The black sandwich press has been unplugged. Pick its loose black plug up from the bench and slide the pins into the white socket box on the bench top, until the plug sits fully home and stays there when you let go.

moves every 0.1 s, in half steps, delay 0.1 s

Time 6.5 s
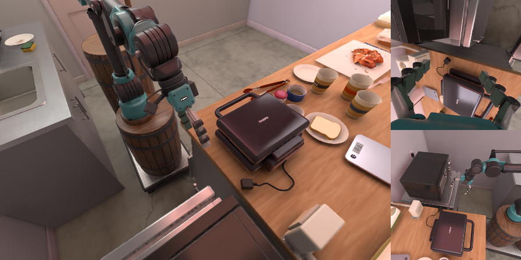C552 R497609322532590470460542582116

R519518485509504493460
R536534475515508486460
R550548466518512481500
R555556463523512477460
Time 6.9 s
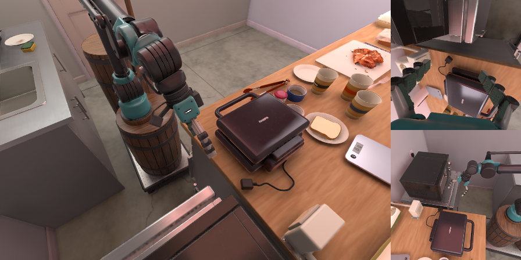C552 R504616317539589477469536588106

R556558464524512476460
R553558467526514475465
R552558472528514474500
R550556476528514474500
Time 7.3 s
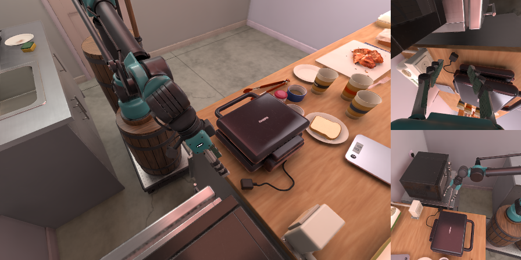C552 R517630310554584490484522596058

R547554482528516474500
R537550489526514475500
R531542494521512478500
R520528497515508483500
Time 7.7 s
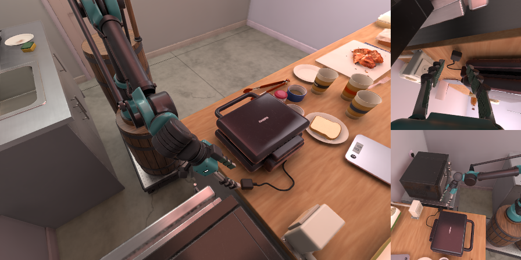C552 R525642307568573498497505600058

R513514500510506490500
R504504502
R501500502502500499500
hold
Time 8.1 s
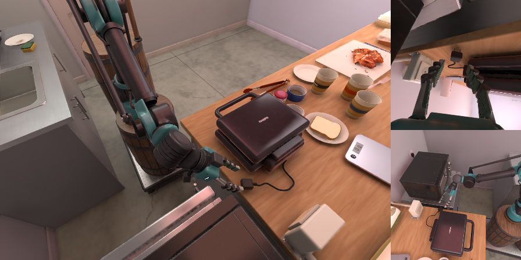C552 R527644306571570500500500600058

hold
hold
R507504502
R514514502
R524524502
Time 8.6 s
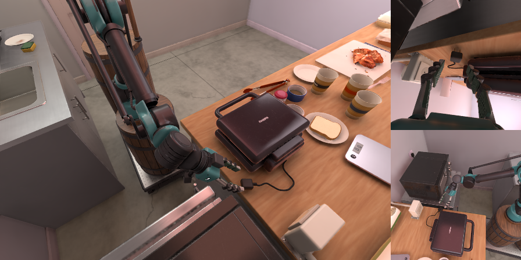C552 R529646306571570500500500600058

R531532501
R536534500
R531528501
R521520501
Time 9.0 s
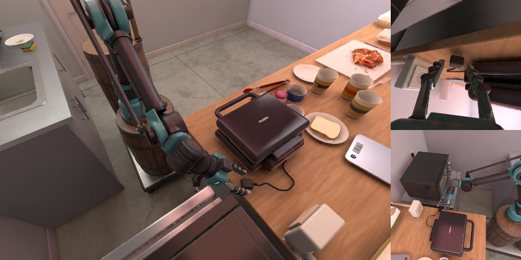C552 R536653306571570500500500600058

R511510501
R506502501
hold
hold
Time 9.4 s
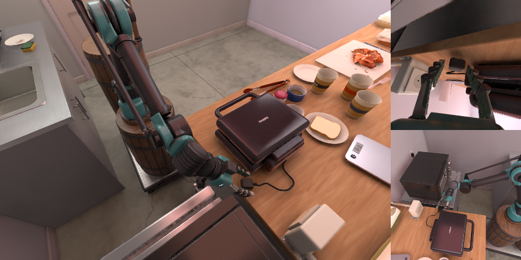C552 R538655306571570500500500600058

R498498501500500500464
hold
hold
hold
R500496503
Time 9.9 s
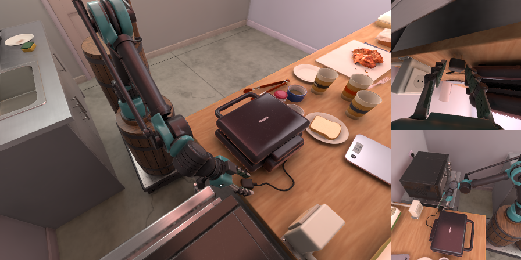C552 R538655306571570500500500600037

hold
hold
R498496501
hold
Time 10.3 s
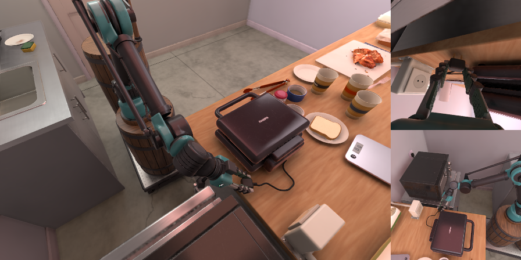C552 R538655306571570500500500600035

hold
hold
R496486505492496503500
R493474508482490506500
R493464508470480510500
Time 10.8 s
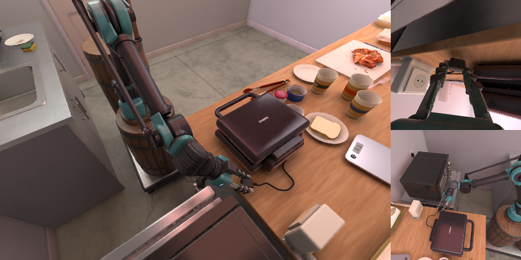C552 R537654307570571499498504600035

R493458508461472515500
R496458508458468517500
R499462506456468519500
R504466502456466519500
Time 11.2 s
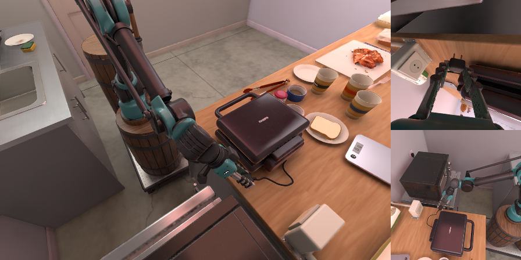C552 R536646308562578492475530592035

R506470501456464519500
R507474499456464519500
R509476498458464520500
R512478496459464522500
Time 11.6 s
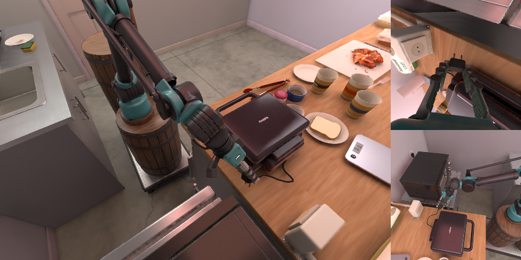C552 R538640307554582481447551567035

R515480493459464522500
R515484493459462522500
R517486492460462523500
R518486491461462525500
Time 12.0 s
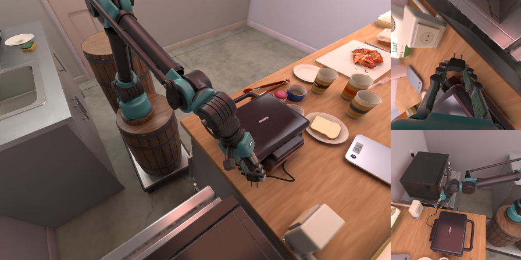C552 R541637306547583469423555531035

R517488489461462525500
R518490491461462525500
R520492490462462527500
R520494490461462528500
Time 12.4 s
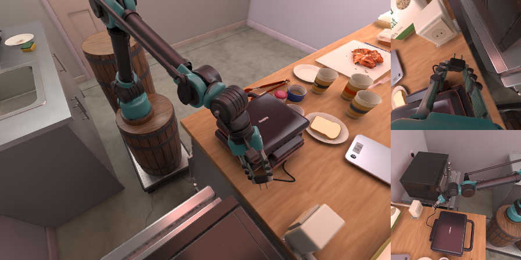C552 R546635303542581458410542492035

R519496488461462528500
R520496487462462529500
R525498486464464528500
R536506477472472522500
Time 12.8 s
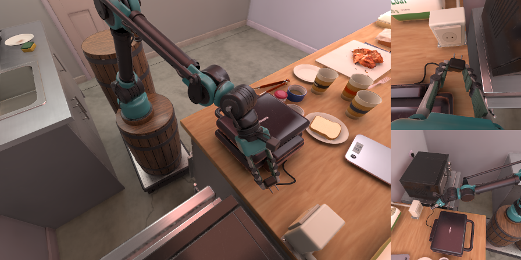C552 R551635300538576447411514456035

R545512473481482515500
R539514475491492507500
R526512485
R512506493
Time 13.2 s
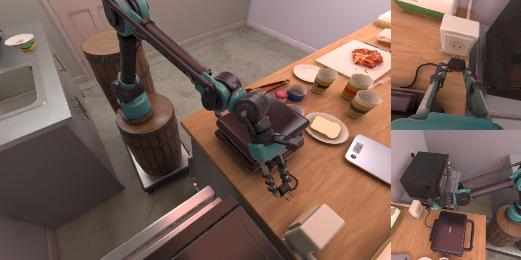C552 R559638295537572442416500446035

R503500498
hold
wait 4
R496496501
hold
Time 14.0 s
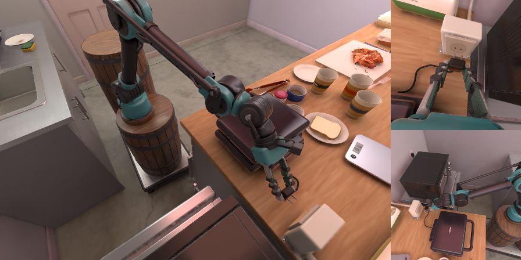C552 R560639294537572442416500446035

hold
hold
R500504497500498500500
R504514492501498502500
R509524483
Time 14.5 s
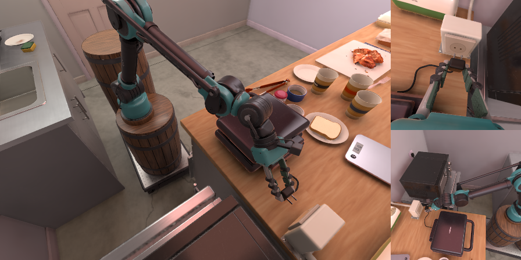C552 R560640293538573443416500445035

R513528477501498502500
R511518479501498502500
R509506485
R505500494
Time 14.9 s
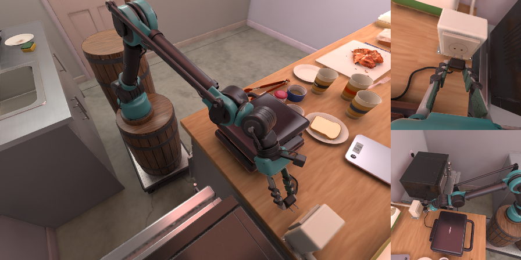C552 R563645289537574444417500444035

R502498499500500500500
hold
hold
hold
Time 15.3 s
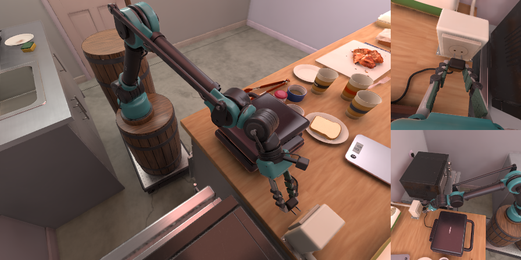C552 R564646288537574444417500444035

R502496499
R506496495
R507496492
R505496491
R504498489
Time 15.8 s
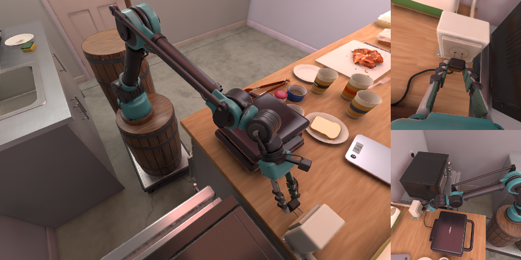C552 R565646287537574444417500444035

R507498489
R507496487
R509494485500500500500
R509496483
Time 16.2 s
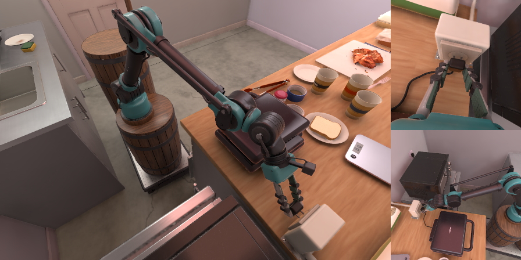C552 R567646284537575444417499445035

R511498481
R514498479
R514500476
R514500479
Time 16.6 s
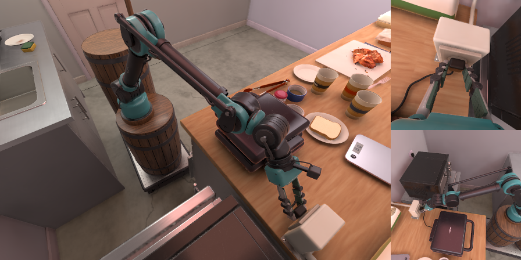C552 R568646282536575445417499445035

R514500476
hold
hold
R509500485
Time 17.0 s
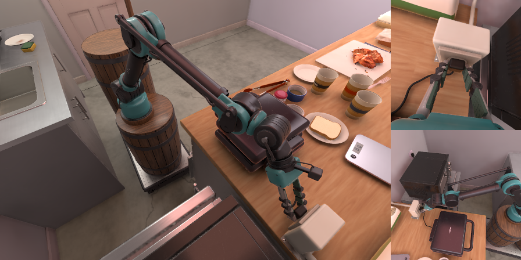C552 R568646282536576446417500445035

R502498493
R500496500
R497496502
R495496504
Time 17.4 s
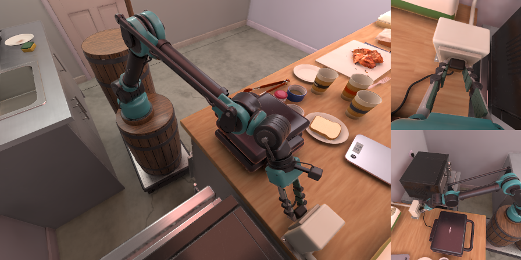C552 R568646282536576446417500445034

hold
hold
R497496502500500500500
hold
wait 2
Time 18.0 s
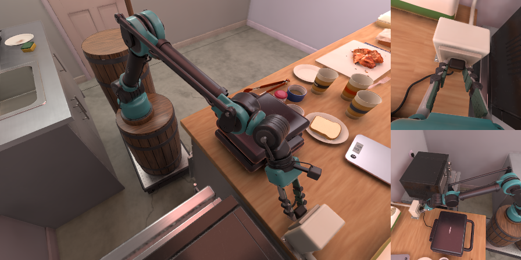C552 R568646282536575445417500445034

R497496502500500500513
hold
hold
hold
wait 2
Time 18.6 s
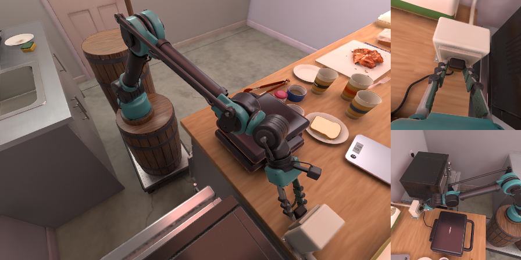C552 R568646282536575445417500445048

hold
hold
R496492505499500498516
R491482512
R484468522497500500500
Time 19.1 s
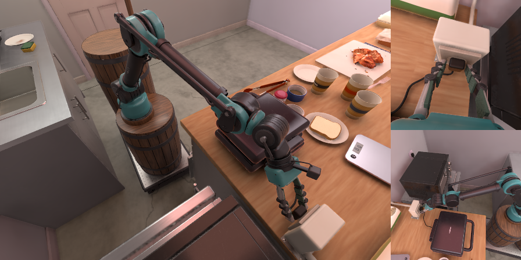C552 R567645283537575445417500445058

R477450533
R472434542
R470426546
R473428544
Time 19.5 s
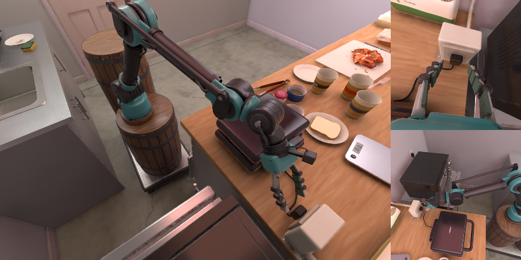C552 R562634290536574444417499445064

R477436536
R480448526
R486464518
R493480511
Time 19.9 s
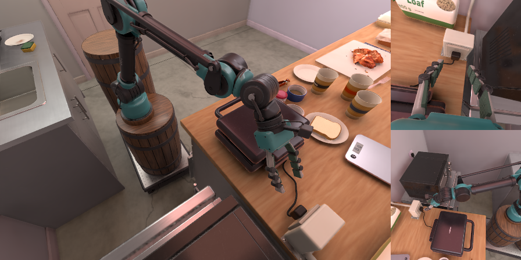C552 R558622297536574444417499445064

R496490505
hold
hold
hold
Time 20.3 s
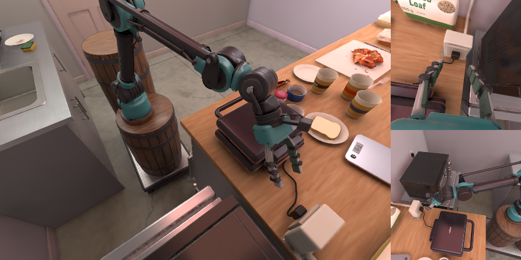C552 R558620298536574444417499445064

hold
hold
hold
hold
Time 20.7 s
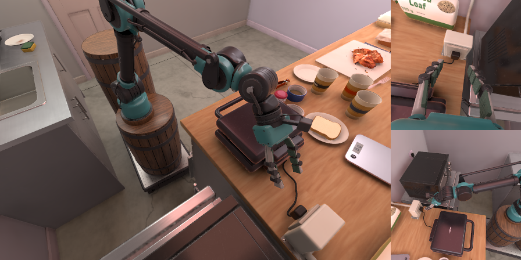C552 R558620298537574444417499445064

hold
hold
hold
hold
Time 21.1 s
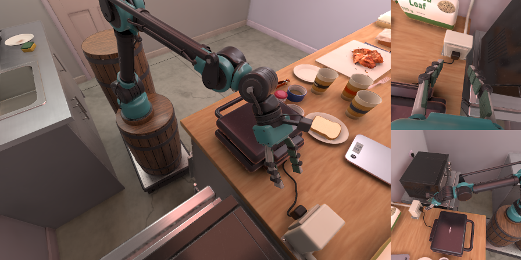C552 R558620298537574444417499445064

done
